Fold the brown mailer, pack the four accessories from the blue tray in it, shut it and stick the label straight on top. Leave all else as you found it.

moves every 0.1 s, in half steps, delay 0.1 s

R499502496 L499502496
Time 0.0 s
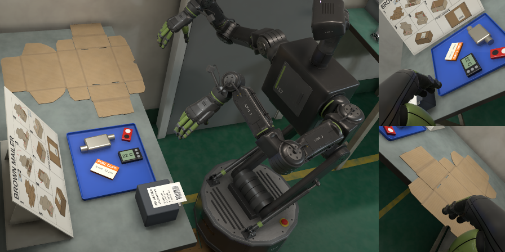C547 R541791625500600499413500451096t515488623i521606624m504606625r487607622l472604602e602797664 L557785504500600499586501550096t515512623i521394624m504394625r487393622l472396602e625759456

R497496494 L499498496
R497482494e513498496 L500486497e486474520
R499466496e513482496 L499470499e486456520
R499452496e510472496 L497456497e484446521
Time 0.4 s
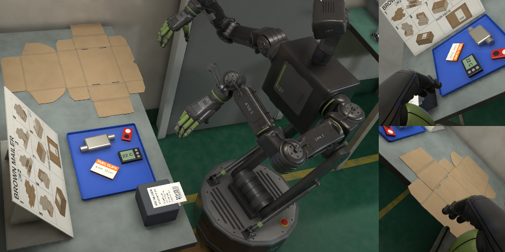C547 R541787625500600499413499451096t515488623i521606624m504606625r487607622l472604602e602793664 L557780504500600499586501550096t515512623i521394624m504394625r487393622l472396602e625755456

R497450494e509468497 L499454496e484446521
R497452494e509468497 L499454496e484446521
R497460494e513476496 L499462499e484450521
R499462496e513478493 L499464499e484450521
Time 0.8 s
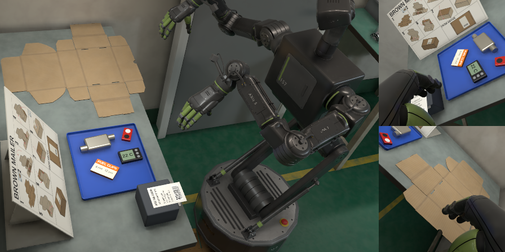C547 R541777625500600499413499451096t515488623i521606624m504606625r487607622l472604602e601783664 L557770504500600499586501550096t515512623i521394624m504394625r487393622l472396602e625746456

R497458494e511476494 L499460496e484448521
R497462494e514478494 L499466496e486452520
R497476494e518488493 L499480496e486460520
hold
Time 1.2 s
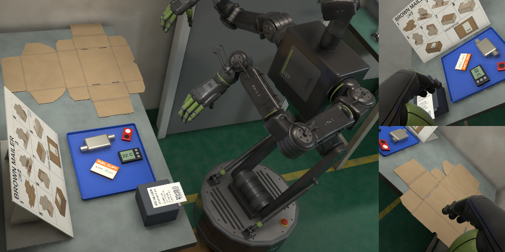C547 R541769625500600499413499451096t515488623i521606624m504606625r487607622l472604602e602775664 L557763504500600499586501550096t515512623i521394624m504394625r487393622l472396602e625737456

hold
hold
hold
hold
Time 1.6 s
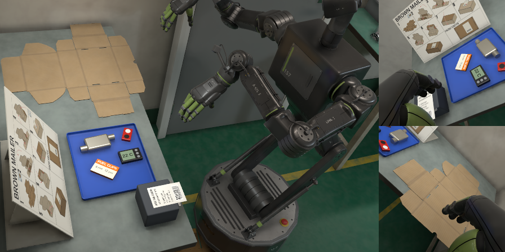C547 R541770625500600499413499451096t515488623i521606624m504606625r487607622l472604602e602775664 L557763504500600499586501550096t515512623i521394624m504394625r487393622l472396602e626737456

B502499500
B508496500
B517490500
B528484500
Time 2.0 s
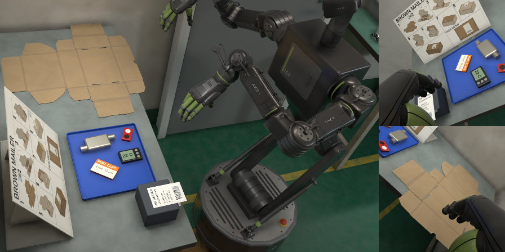C547 R540769625499600499413499451096t515488623i521606624m504606625r487607622l472604602e600775664 L556762504499600499586501550096t515512623i521394624m504394625r487393622l472396602e624737456

B538478499
B546474499
B554469498
L520496489 B557468499
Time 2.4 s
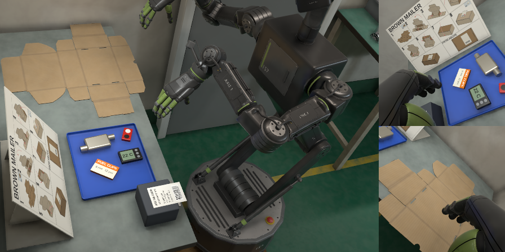C547 R513771627501600499413500452096t515488623i521606624m504606625r487607622l472604602e577775664 L528764506501600498587500550096t515512623i521394624m504394625r487393622l472396602e601737455

B557468500
B555469500
B553470499
B549472500
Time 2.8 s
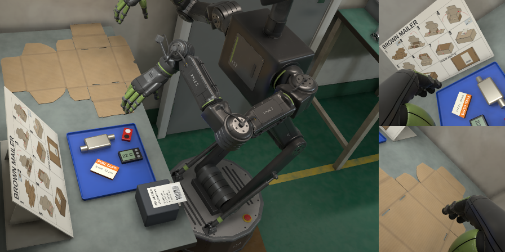C547 R492769626499600499412499452096t515488623i521606624m504606625r487607622l472604602e556775664 L507762505499600498587501550096t515512623i521394624m504394625r487393622l472396602e581737453

B543474500
B535479500
B527485500
B517491500
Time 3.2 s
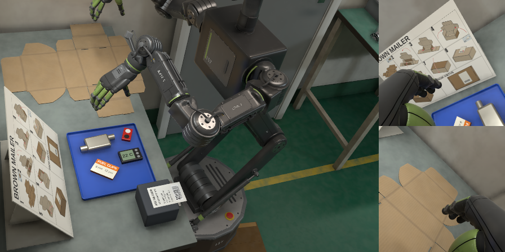C547 R468770626500600500412500452096t515488623i521606624m504606625r487607622l472604602e531775664 L484763505500600499587500550096t515512623i521394624m504394625r487393622l472396602e556738453

hold
hold
hold
hold
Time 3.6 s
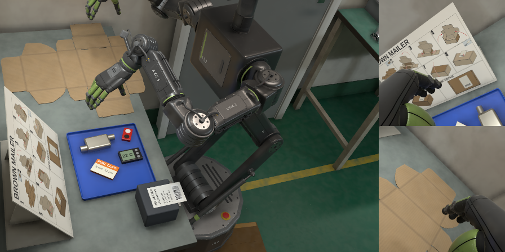C547 R468769626499600500412499452096t515488623i521606624m504606625r487607622l472604602e529775664 L484762505499600499587501550096t515512623i521394624m504394625r487393622l472396602e554737453

R494500494
hold
hold
hold
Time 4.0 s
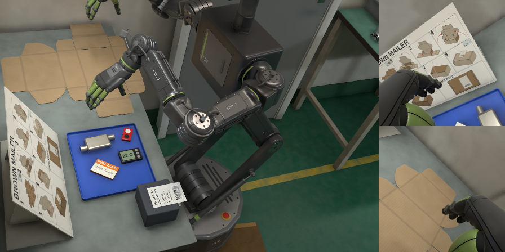C547 R467770626500600499412500452096t515488623i521606624m504606625r487607622l472604602e529775664 L483763505500600499587501550096t515512623i521394624m504394625r487393622l472396602e554737454

R506500497 L507500499
L506502497500500500500m500502500
L503502497i498500500m500519499r500511501l500502501
Li496500500m500544485r500542494l502524507
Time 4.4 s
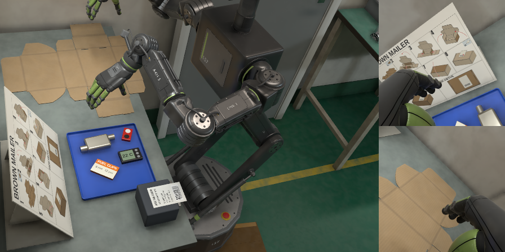C547 R468770626500600500412499452096t515488623i521606624m504606625r487607622l472604602e530776664 L483763505500600498587501550096t515512623i521394624m504395625r487393622l472396602e554737453

Li495500500m502555462r502564467l506554496
Lm502542456r503552448l507562468
Li498500500m502519468r502525456l504538454
Ll502512462
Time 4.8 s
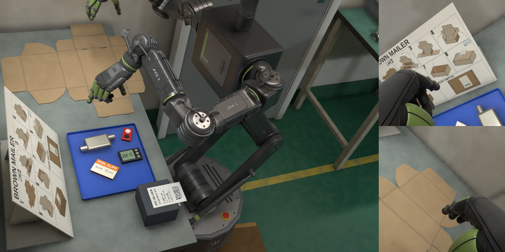C547 R468770626500600499412500452096t515488623i521606624m504606625r487607622l472604602e530776664 L483762505500600498587501550072t515512623i516396624m506455585r490460581l478458587e554737453

Lm500501494r500500495l500500484
Lm500500496r500499495l501500495
Rm500498500
Ri498500500m500481499r500489501l500498501 Lm500500498
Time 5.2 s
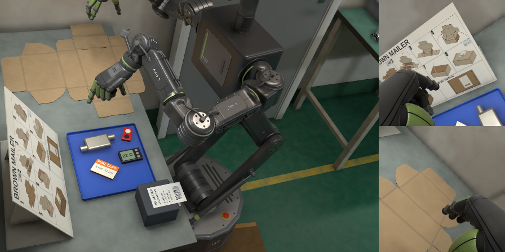C547 R468770626500600499412500452096t515488623i521606624m504606625r487607622l472604602e530776664 L483762505500600498587501550072t515512623i516395624m506457575r490460567l479461560e554737454

Ri496500500m500456485r500458494l502476507 Ll500500499
Ri495500500m502444462r502436467l506446496
Rm502458456r503448447l507438468
Ri498500500m502482468r502476456l504462454
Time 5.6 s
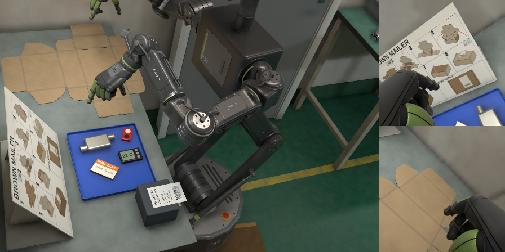C547 R468770626500600499412499452076t515488623i517605624m505553600r488551604l476564606e530776664 L483762505500600498587501550072t515512623i516395624m506457574r490460566l479461560e554737453

Rm501496486l502488462
Rm500499494l500500484
Rt500501500i500499500m500500496r500501495l501500494 Lt500499500i500501500
R501520510504494504500t500512501i500489501m500500497e535522502 L504526516501516501500t500488501i500511501e470494538
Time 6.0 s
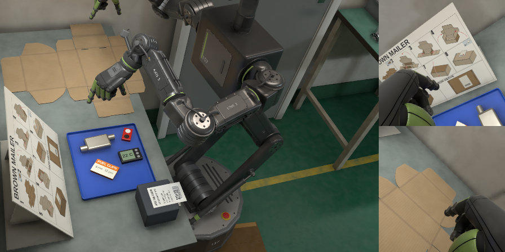C547 R468770626500600500412499452071t515488623i516605624m506544576r490540569l478538561e530776664 L483762505500600498587501550071t515512623i516395624m506457574r490460566l479461560e554737453

R501552535508486511500t500514501i500488501e566542499 L509562544501542504500i500512501e474514531
R504572555513480516500t500514499i499485495r500500499e581560488 L515586561501560504500t500487499i499515495
R505578559513478519500t500511493i500486488e578562477 L515590567501564504500t500489494i500514488
R502578557514478517500t500513485i500486483 L514590565501564504500t500487486i500514483
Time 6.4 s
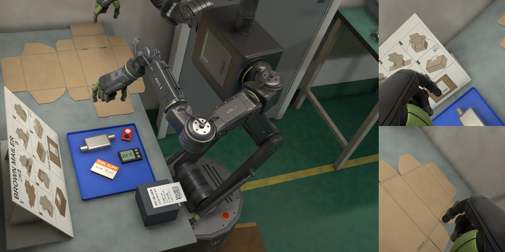C547 R468783637489599506420495440044t515505622i515585620m506544575r490540566l479539559e544786662 L485778517497600499599503514045t515496623i515414620m506457574r490460566l479461560e556745451

R502580557514478517500t500510485i501490488 L512592567503566506500t500488485i501510488
R502578557514478517500t500507490i500497494 L512592567504566504500t501490488i501503494
R504580558514478517500i500502500 L512592567504564504500i501502498
R504580558515478519500t501506498i501496498m500500498r500500499l500500499 L512590567503564506500i500501500e466540556
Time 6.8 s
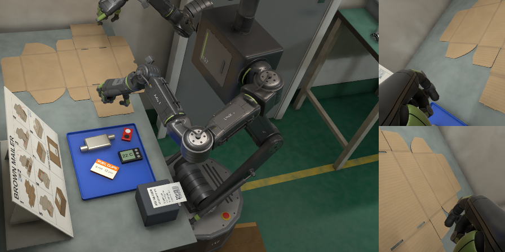C547 R467800651475596512431492428029t516516608i516577608m506544575r490540566l479539559e558794657 L488797532496600502594505467027t516482607i516423608m506457574r490460566l479461560e558757453

R502580557515478519500t501502499i501498500m500500499l500500501 L512592567503564506500e461532560
R501580552513478516500t501505499i501494498l500501500 L511590560503560506500
R502582545511482514500t500499499i500501500m500500501l500500501 L509590552503552506500
R504574530510488510500 L505576537501536504500
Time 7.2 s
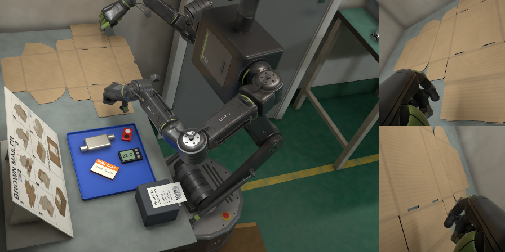C547 R467817663462591516444491418023t517520607i517573607m506544574r490540566l479539559e565797653 L490816546494600506571508430026t516481606i516424608m506457574r490460566l479461560e556764459

R503558511506492506500r500500501 L503558520501520501500
R501534501 L500536506
hold
hold
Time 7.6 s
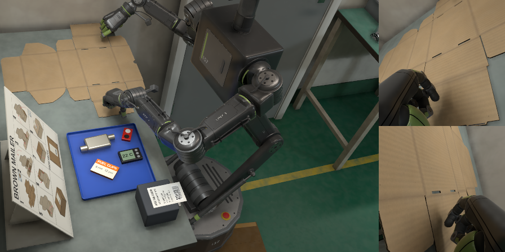C547 R467826665459590516447491416027t516518606i517575607m506544574r490540566l478539560e567799651 L490824549494600507564509424026t516481606i516424608m506457574r490460566l479461560e555767462

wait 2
R500500494 L501504496
L501506493
R500500494
L500504494500502500500
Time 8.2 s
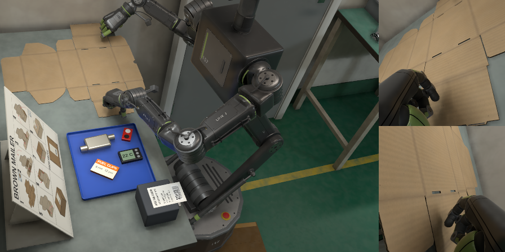C547 R467825665459590516447491416027t516518606i517575607m506544574r490540566l478539560e567799651 L490824549494600507565509424026t516481606i516424608m506457574r490460566l479461560e555768462

hold
hold
R500502494
R499508496 L501512499
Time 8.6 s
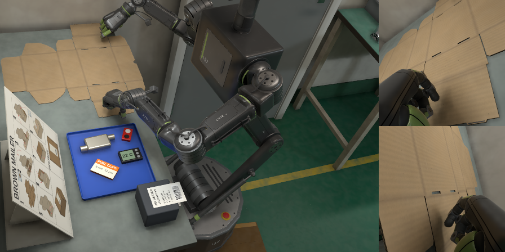C547 R466825665459590516447491416027t516518606i517575607m506544574r490540566l478539560e567799651 L490824549494600507564509424026t516481606i516424608m506457574r490460566l479461560e555768462

R496514496 L503522500
R494518497 L501528501
R494516497 L501526501500498500500
R497512497t501500500 L501518499
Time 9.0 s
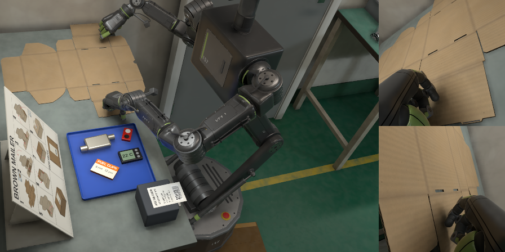C547 R465828665458589517447491416026t516518606i517575607m506544574r490540566l478539560e566800650 L490829550494600506564509424026t516481606i516424608m506457574r490460566l479461560e555770463

R500510497 L500512497
R501506493 L497508500
R502506490t501500501 L497508503
R504506487i499499501 L499508504
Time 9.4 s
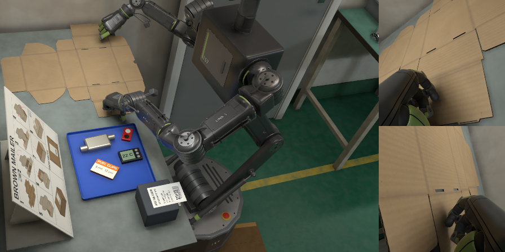C547 R465828664458589517447491416026t516518606i517575607m506544574r490540566l478539560e566800650 L490830550494600506565508424026t516482606i516424608m506457574r490460566l479461560e555771464

R504508484t502500501 L497506506
R504508484 L497506508
R506508483 L497506508
Ri500501501
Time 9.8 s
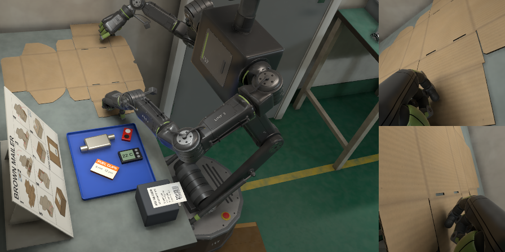C547 R466828662458589517447491416026t515519607i516574608m506544574r490540566l478539560e567800649 L489830552494600506565508424027t516483607i516424608m506457574r490460566l479461560e554771466

Rt503500500
Rt504500500i500502500 Lt501498500
L499506501503500500500
hold
Ri499501501 Lt502497500
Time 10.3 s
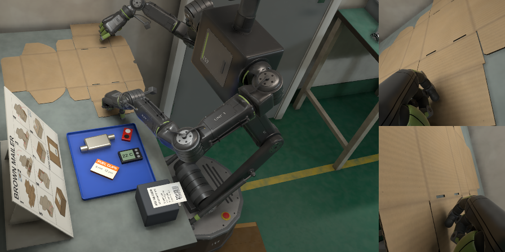C547 R466828662458589517447491415026t515518607i516575607m506544574r490540566l478539560e567800649 L489829552494600506565509424027t516483607i516424608m506457574r490460566l479461560e554771466

Rt505500500 L501504501
R503508492 L501494501t502496499
L500478503
Rt505500500 L499468504
L499464507
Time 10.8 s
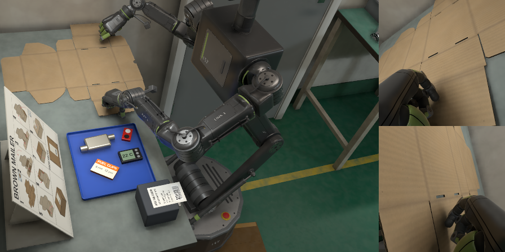C547 R466828662458589517447491415026t515518607i516575608m506544574r490540566l478539560e567800649 L489826552494600506564509424027t516483607i516424608m506457574r490460566l479461560e553769465

Rt506500500 L497466511t502496498
L496468516t502496498
L496470521t502496498
Rt506501500 L494472523
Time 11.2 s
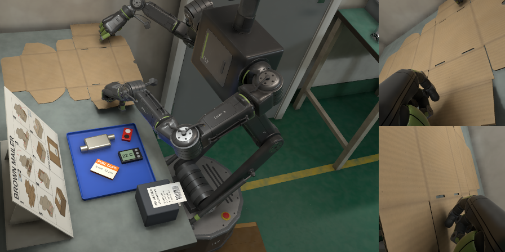C547 R466828662458589517448491415027t515518607i516575608m506544574r490540566l478539560e567800649 L488818555494600506565509424026t516481606i516424608m506457574r490460566l479461560e551766466

Ri500501500 L494476525
L493480527
Rt507501500 L493482530t502498500
L493486530t502499500
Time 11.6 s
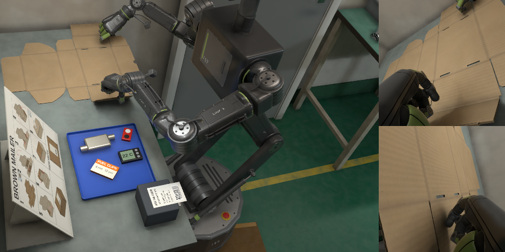C547 R466828662458589517448491415027t515518607i516576608m506544574r490540566l478539560e567800649 L486812560494600507564509424024t516479605i516424608m506457574r490460566l479461560e548764469

L493488530
L493490527t502500501
Rt507501500 L496496518t502501501
Ri500499500 L499500504t499502501e474488553
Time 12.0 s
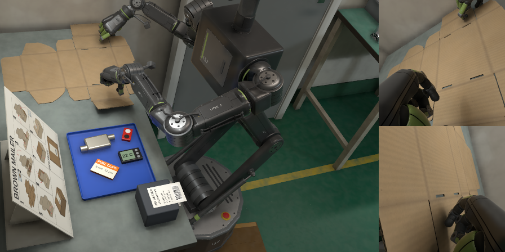C547 R466828662458589517447492415027t517518606i516576608m506544574r490540566l478539560e567800649 L484810566494600507564509424024t518479606i516424608m506457574r490460566l479461560e545762474

Rt506501500
hold
Lt499501500
Rt504501500
L511510506
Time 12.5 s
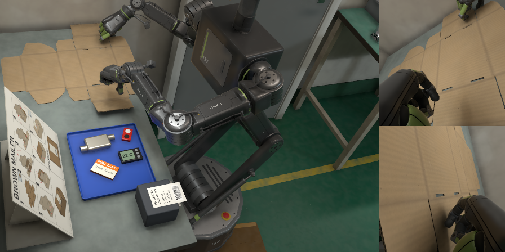C547 R466828662458589517447492415026t518519606i516575608m506544574r490540566l478539560e567800649 L484810566494600507565509424025t516481606i516424608m506457574r490460566l479461560e545761474

L535524524500502500500
L555534542
Rt503500501 L562538546500502500500e489544572
L555544542e496554574
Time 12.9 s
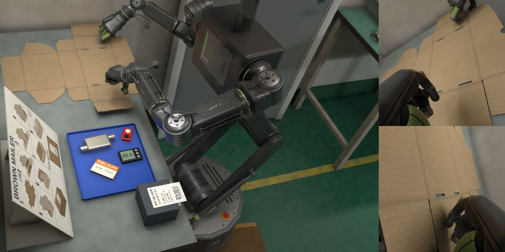C547 R466828662458589517447492415026t517519606i516575608m506544574r490540566l478539560e567800649 L492814573494600507564509424026t516481606i516424608m506457574r490460566l479461560e546768477

L542552532e501552572
L527554519e505550568
L513548507e505544562
Rt503500501 L504534501e498524555
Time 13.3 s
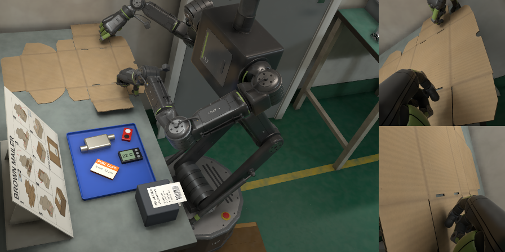C547 R466828662458589517447492415026t517519606i516575608m506544574r490540566l478539560e567800649 L500825579494600507564509423026t516481606i516424608m506457574r490460566l479461560e551779482

L500518497500502500500e488504548
hold
Rt502499501
hold
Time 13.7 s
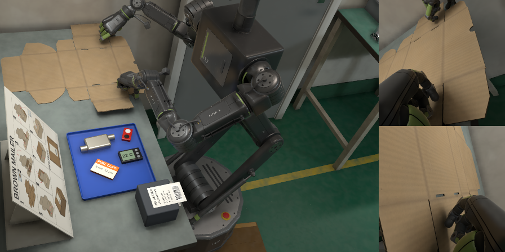C547 R466828662458589517447492415026t517519606i516575608m506544574r490540566l478539560e567800649 L500828580494600507563509423026t516481606i516424608m506457574r490460566l479461560e551781483

L500504497
L500510497
L500514497
L500514497
L500512497
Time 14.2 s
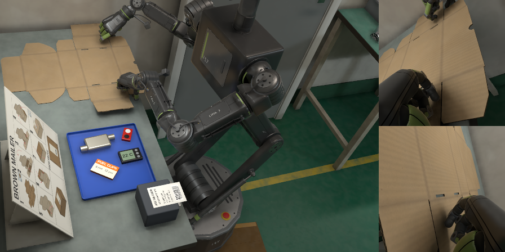C547 R466828662458589517447492415026t517519606i516575608m506544574r490540566l478539560e567800649 L500829580494600507563509423026t516481606i516424608m506457574r490460566l479461560e552781483

hold
L500508497
L500508500
Rt502499501 L499506504
